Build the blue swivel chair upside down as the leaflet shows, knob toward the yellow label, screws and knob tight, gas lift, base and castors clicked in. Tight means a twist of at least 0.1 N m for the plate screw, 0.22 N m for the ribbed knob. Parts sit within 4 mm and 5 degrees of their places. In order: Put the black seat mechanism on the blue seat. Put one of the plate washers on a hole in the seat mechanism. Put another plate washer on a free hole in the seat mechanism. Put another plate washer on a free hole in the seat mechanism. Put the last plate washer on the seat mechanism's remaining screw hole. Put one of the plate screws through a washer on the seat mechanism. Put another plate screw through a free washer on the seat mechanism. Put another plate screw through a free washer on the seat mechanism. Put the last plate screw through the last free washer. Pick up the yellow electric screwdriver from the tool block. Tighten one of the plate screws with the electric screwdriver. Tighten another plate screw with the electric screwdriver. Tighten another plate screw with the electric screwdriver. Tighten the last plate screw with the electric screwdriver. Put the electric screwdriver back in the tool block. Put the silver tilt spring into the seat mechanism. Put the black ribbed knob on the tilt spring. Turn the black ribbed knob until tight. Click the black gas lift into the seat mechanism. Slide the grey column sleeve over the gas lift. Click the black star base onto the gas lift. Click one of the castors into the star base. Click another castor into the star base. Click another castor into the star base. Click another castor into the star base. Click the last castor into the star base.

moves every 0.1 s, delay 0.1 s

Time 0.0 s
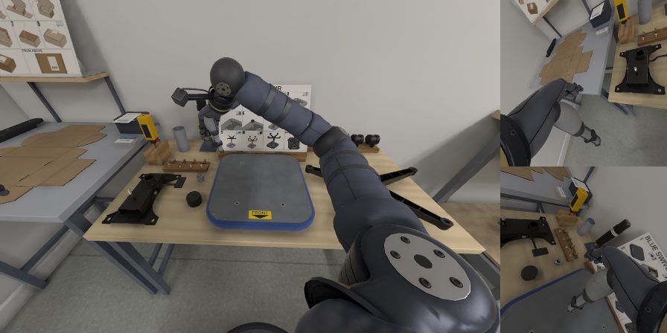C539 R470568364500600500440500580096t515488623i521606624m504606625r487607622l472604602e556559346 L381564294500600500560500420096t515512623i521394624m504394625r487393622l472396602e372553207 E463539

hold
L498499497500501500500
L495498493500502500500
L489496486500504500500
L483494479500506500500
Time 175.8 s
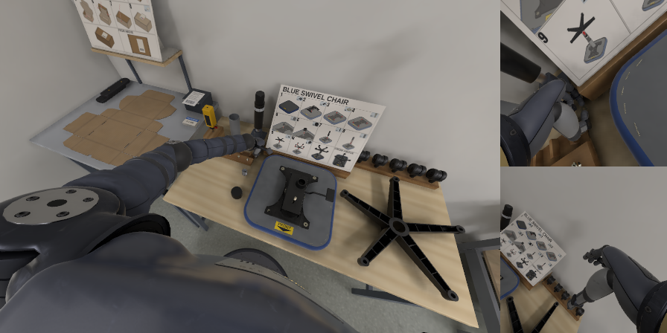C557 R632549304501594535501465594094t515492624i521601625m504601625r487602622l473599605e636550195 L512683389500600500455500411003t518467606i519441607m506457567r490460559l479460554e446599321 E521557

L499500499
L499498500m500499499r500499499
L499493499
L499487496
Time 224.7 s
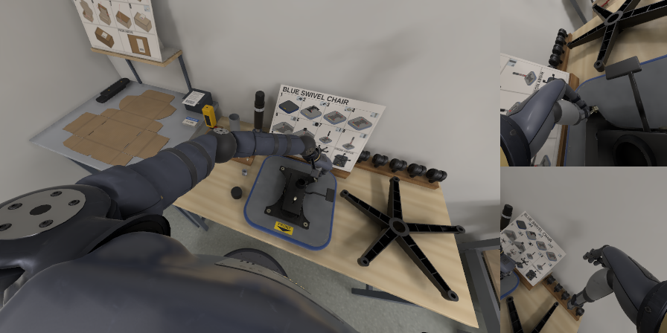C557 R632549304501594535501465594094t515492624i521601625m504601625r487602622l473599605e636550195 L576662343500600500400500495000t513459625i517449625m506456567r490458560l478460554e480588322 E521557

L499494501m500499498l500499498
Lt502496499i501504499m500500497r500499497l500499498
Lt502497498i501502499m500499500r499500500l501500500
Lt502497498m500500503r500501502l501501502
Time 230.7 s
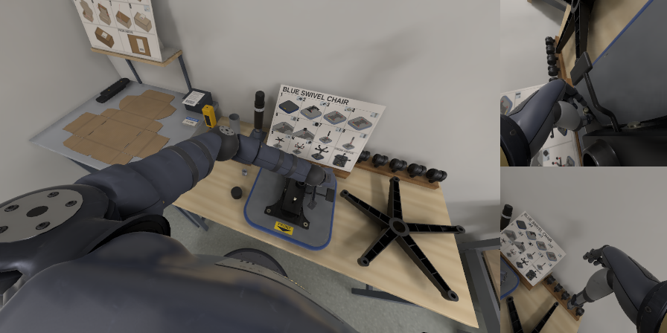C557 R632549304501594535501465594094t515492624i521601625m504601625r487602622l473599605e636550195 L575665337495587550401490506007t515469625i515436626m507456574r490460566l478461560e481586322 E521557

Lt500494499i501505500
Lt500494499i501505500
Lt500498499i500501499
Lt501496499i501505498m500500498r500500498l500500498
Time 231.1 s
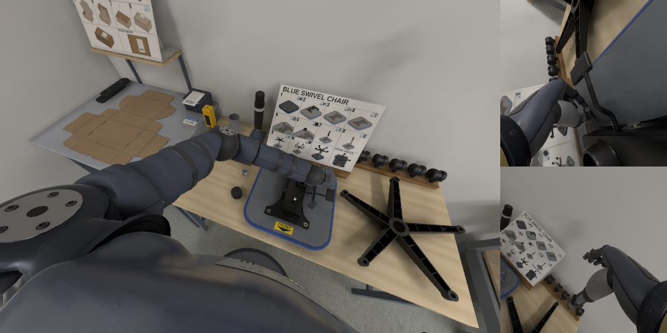C557 R632549304501594535501465594094t515492624i521601625m504601625r487602622l473599605e636550195 L575665337495587550401490506000t515462625i516440626m507456574r490460566l478461560e481586322 E521557

Lm500500497r500500497
Li501505499m500500497r500500497l501500497
Lt500495499i500505499m500500497r500500497
hold
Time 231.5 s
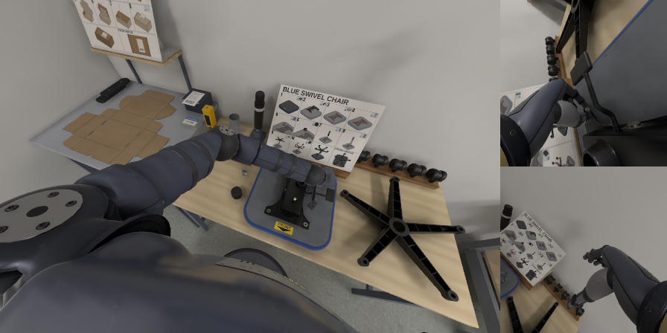C557 R632549304501594535501465594094t515492624i521601625m504601625r487602622l473599605e636550195 L575665337495587550401490506000t515462625i516441626m507456571r490460564l478461558e481586322 E521557

Lm500500498r500499498l500499498
hold
L500500501498500500500t501496499
L500499502493500500500
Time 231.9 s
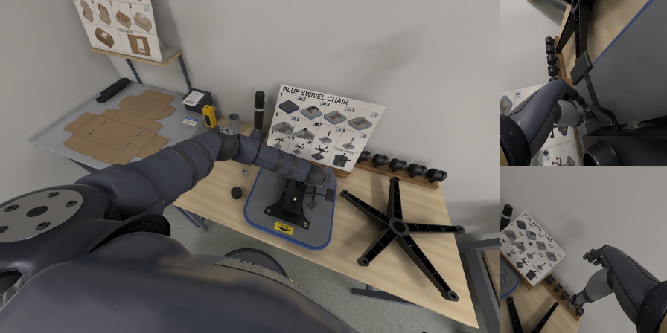C557 R632549304501594535501465594094t515492624i521601625m504601625r487602622l473599605e636550195 L575665337495587550401490506000t515462625i516441626m507456569r490459561l479460555e481586322 E521557

L499498503489499500500t501497499i501503499r500500501l500500501
L499497504487500500500t500497499m500500501
L500497504487500500500i500502499
L500497504486500501500r500500501l501501501
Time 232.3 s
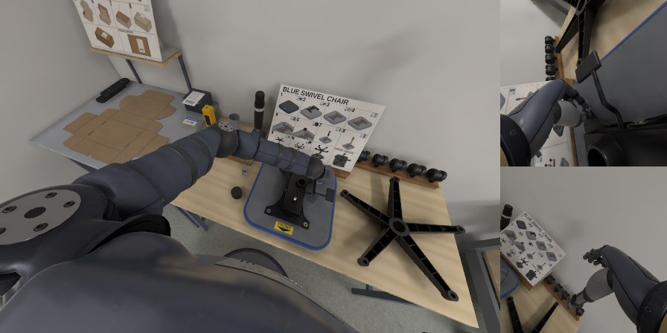C557 R632549304501594535501465594094t515492624i521601625m504601625r487602622l473599605e636550195 L575664337494593537401491507000t515462625i516442625m507456569r490459562l478460556e481583324 E521557

L501498502489500500500m500500501
L501498501i500502500e502496501
hold
hold
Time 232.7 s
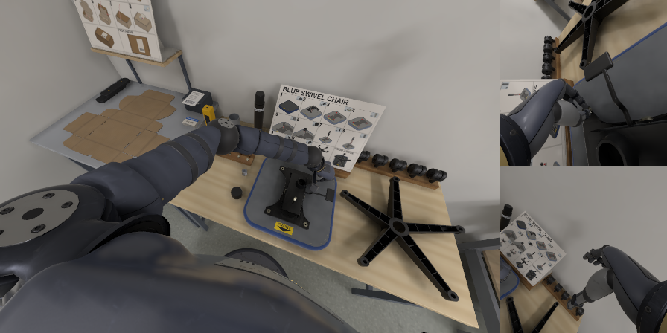C557 R632549304501594535501465594094t515492624i521601625m504601625r487602622l473599605e636550195 L575664338494597523401492508000t515459624i516444625m507456570r490459563l479461557e482581324 E521557

hold
Lt500499501i500502501m500500504r500501504l500500503
Lt500497500i501503500
Lt500498500i501504500
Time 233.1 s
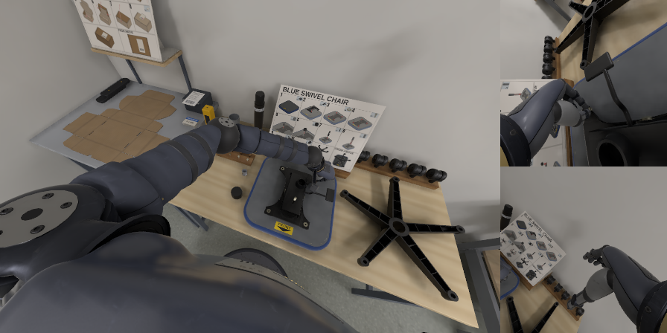C557 R632549304501594535501465594094t515492624i521601625m504601625r487602622l473599605e636550195 L575664338494597523401492508000t515459624i516445626m507456571r490459564l479461557e482581325 E521557

Li500502499m499500500r500500499
L499499500t500497499i500503499m500500498l500500499
L499497500t500496499i500504498r500499498l500500498
L500494501498500500500
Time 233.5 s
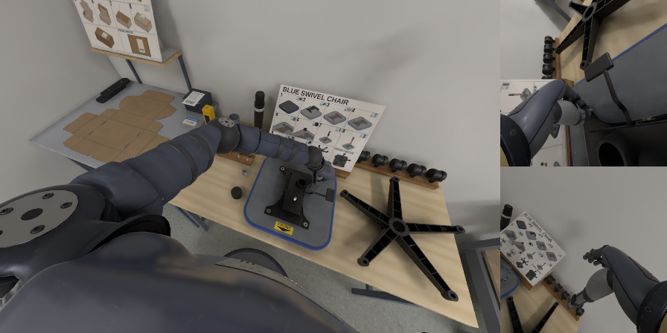C557 R632549304501594535501465594094t515492624i521601625m504601625r487602622l473599605e636550195 L575663338494597523401492508000t515459625i516448626m506456573r490460565l479461559e482581325 E521557

L500489501496500500500t500496499i500501500
L499486501493499499500t500496499m500500501r500500501l500500501
L499490501494500498500t500495499i500502500
Li501504499
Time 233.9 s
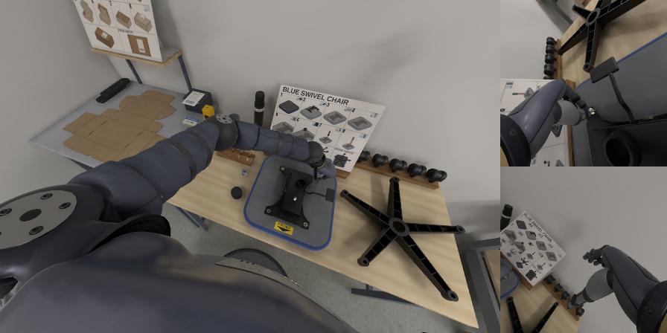C557 R632549304501594535501465594094t515492624i521601625m504601625r487602622l473599605e636550195 L575659338495598518401493508000t515460625i516448626m507456572r490459564l479461558e480579326 E521557

L500500500m500500499r500500499l501500500
L500500500l501500499
Li500504499
L500501500501500500500
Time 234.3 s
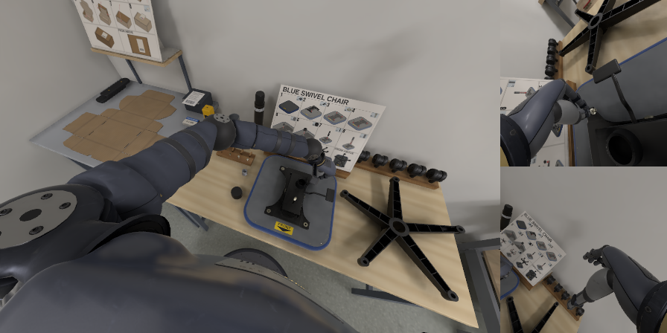C557 R632549304501594535501465594094t515492624i521601625m504601625r487602622l473599605e636550195 L575659338496599515401495509000t515459625i517448626m507456572r490459564l479461558e480580326 E521557

L500503499503500501500
L500500499500500500500
L500491501492499498500
L499486503488499497500i501503499
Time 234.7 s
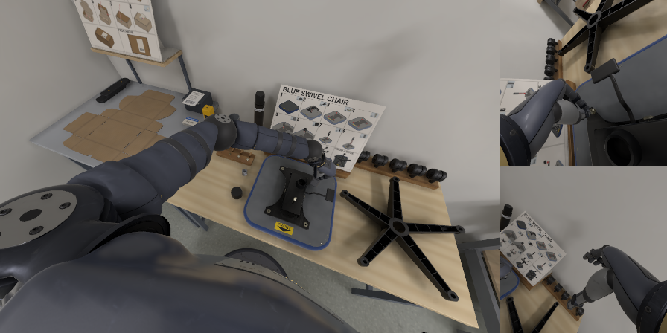C557 R632549304501594535501465594094t515492624i521601625m504601625r487602622l473599605e636550195 L575659338496599517401494509000t515459625i516448626m507456572r490459564l479461558e480580326 E521557

L499487502488500497500m500500501
L499491501492500498500
L500496501496500499500t500497499i500501500r500500501l500500501
Lt500497499
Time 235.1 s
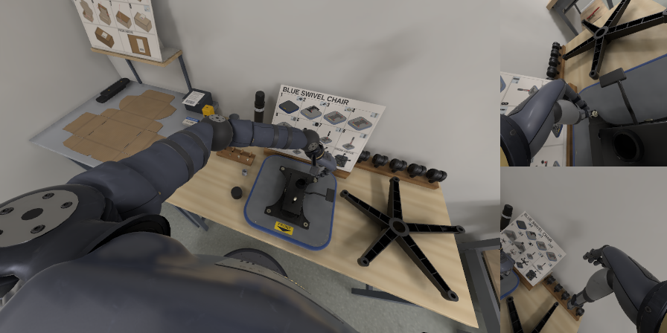C557 R632549304501594535501465594094t515492624i521601625m504601625r487602622l473599605e636550195 L575654338500600501400500509000t515460625i517449626m507456573r490459564l479461558e478581327 E521557

hold
Lt500497498i500502499
hold
Lt501496499
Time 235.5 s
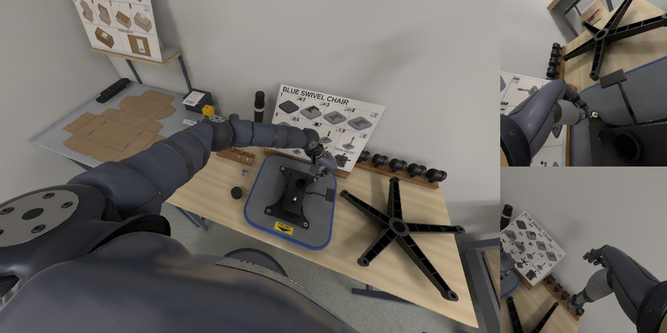C557 R632549304501594535501465594094t515492624i521601625m504601625r487602622l473599605e636550195 L575654338500600500400500509000t514459625i517448626m507456573r490459565l479461559e477581326 E521557

Lt500497499i500499500
hold
Lt500497499m500500501
Lr500500501
hold
hold
hold
Ll500500501
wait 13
Li500498500
hold
hold
hold
hold
Lt500497499
hold
hold
hold
hold
hold
hold
hold
hold
L499496500
L499493500
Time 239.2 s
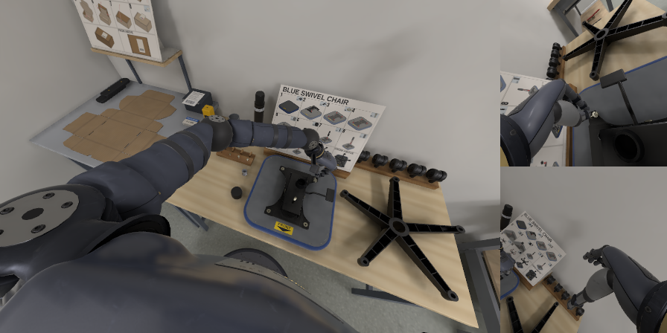C557 R632549304501594535501465594094t515492624i521601625m504601625r487602622l473599605e636550195 L575654338500600500400500509000t514461625i517450625m507456574r490459566l479461560e478581326 E521557

L500491500
L500492499
L500495500
L500498500
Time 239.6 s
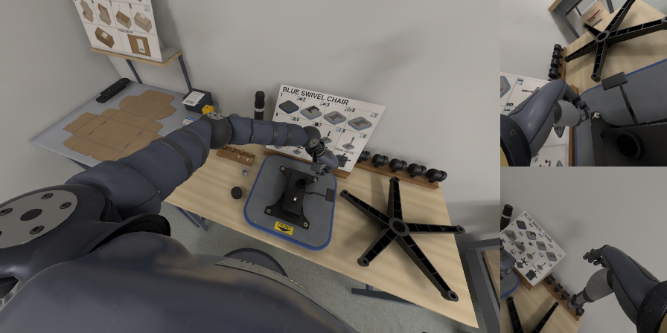C557 R632549304501594535501465594094t515492624i521601625m504601625r487602622l473599605e636550195 L575651338500600500400500509000t514461625i517450625m507456574r490459566l479461560e477579327 E521557

hold
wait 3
Lt501500500i499493502
Lt500514502i499482503
Lt499529502i498463502
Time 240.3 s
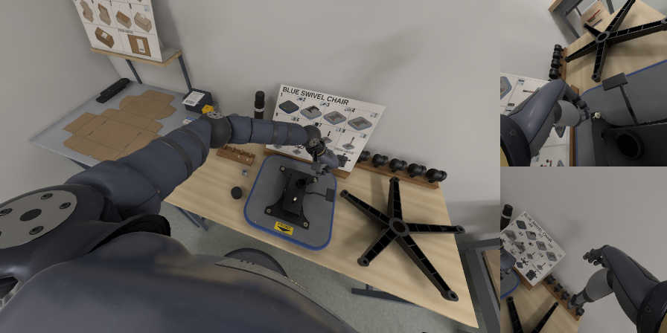C557 R632549304501594535501465594094t515492624i521601625m504601625r487602622l473599605e636550195 L575650338500600500400500509000t514461625i517448626m507456574r490459566l479461560e477579328 E521557

Lt501540500i499454498
Lt501538496i500465496
Li500480496
Lt500512497i500489497
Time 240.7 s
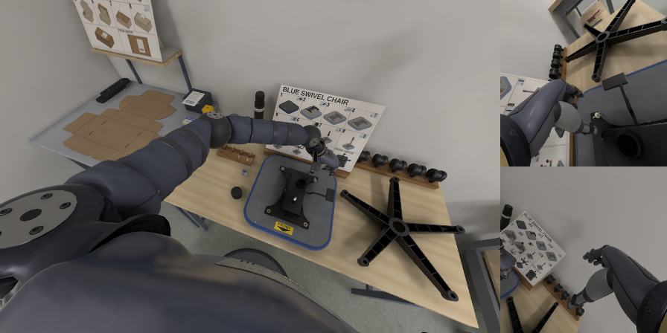C557 R632549304501594535501465594094t515492624i521601625m504601625r487602622l473599605e636550195 L575650338500600500400500509055t515501626i515405627m507456574r490459566l479461560e477579328 E521557

hold
hold
hold
Lt500492501i499508501
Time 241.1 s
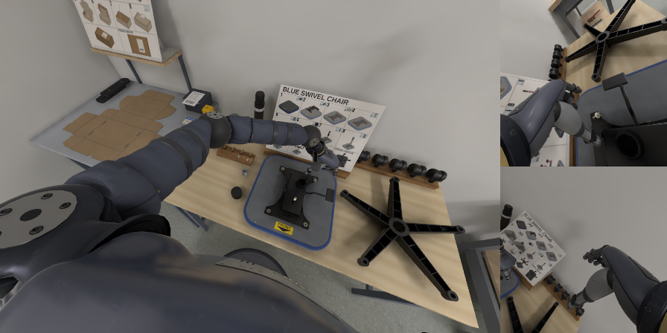C557 R632549304501594535501465594094t515492624i521601625m504601625r487602622l473599605e636550195 L575650338500600500400500509072t515513623i516395624m507456574r490459566l479461560e477579328 E521557

L500501501t500488501i499512501
L500502501501499500500t500486501i500512501
L500502501t500489497i500507498
L500502502501499500500t500488490i500509489
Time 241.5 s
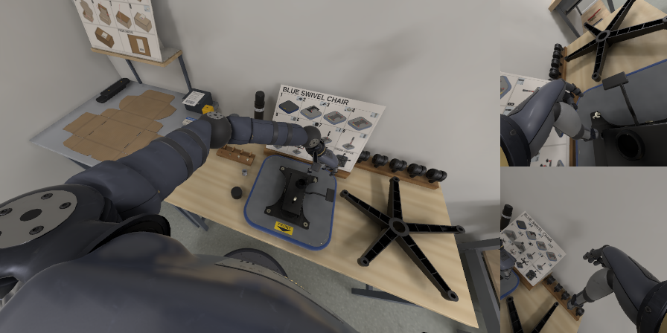C557 R632549304501594535501465594094t515492624i521601625m504601625r487602622l473599605e636550195 L575651338500600501400500508051t515499624i515409626m507456574r490459566l479461560e477579327 E521557

L500503502t501487483i501511483
L500504502502499499500t501490486i501510485
L500504502t501489492i502509492
L500504502501499500500t500490497i501510498e502497500
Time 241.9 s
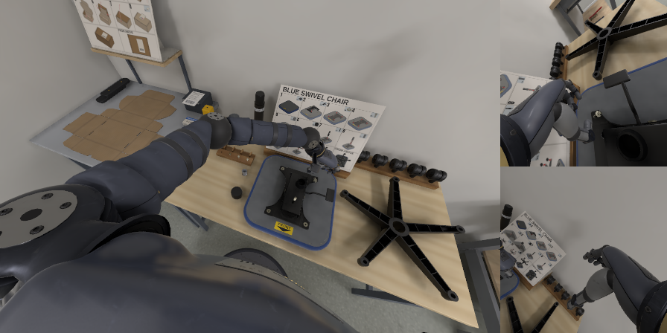C557 R632549304501594535501465594094t515492624i521601625m504601625r487602622l473599605e636550195 L575652339501600503400500507029t516484608i516423609m507456574r490459566l479461560e477580327 E521557

L500503502501499500500t501488499i501511499
L500503502502499500500i501511500
L500504502i501505500
L500504502501499500500t500498500i500504500
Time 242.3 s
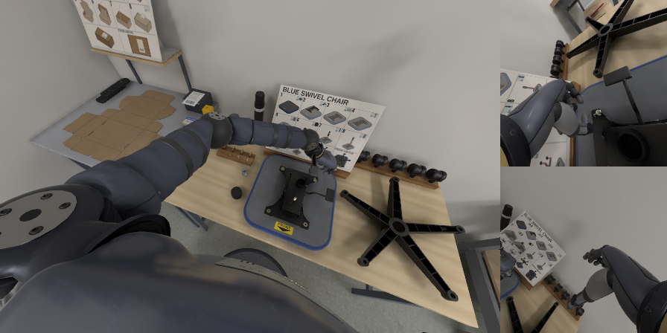C557 R632549304501594535501465594094t515492624i521601625m504601625r487602622l473599605e636550195 L575654340500600505400500505009t517471606i518436608m507456574r490459566l479461560e477579327 E521557

L500503502501499500500t499503500i500502499
L500503502502499500500t500502499i501505498m500500498r500500498l500500498
L500504502t500497500i500501500m500500501r499500500l500501500
L500504502501499500500
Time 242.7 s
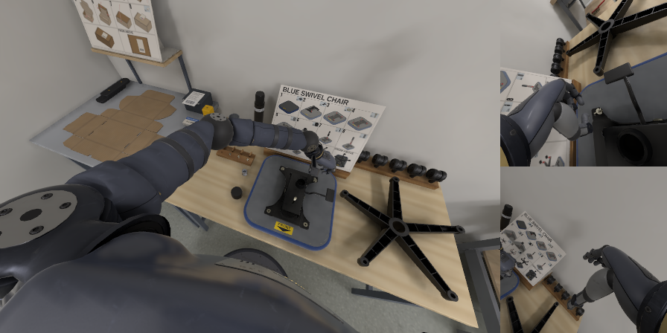C557 R632549304501594535501465594094t515492624i521601625m504601625r487602622l473599605e636550195 L575655341500600507400500504008t517472606i518440607m507456573r490459565l479461559e478580327 E521557

L500503502501499500500r500500501l500500501
L500503502502499500500t500500499i500502499m499500500
L500504502t500499500i500500501
L500504502501499500500t500499499i500502499m500500499
